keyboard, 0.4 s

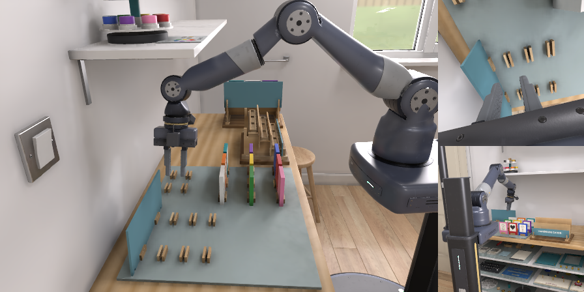R -130 425 799, -6 97 -22, 100 4 -8, 30. Base. Camera 581, -1 40 91, 100 2 0

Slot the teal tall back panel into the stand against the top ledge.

> a50 r8 s65 k1
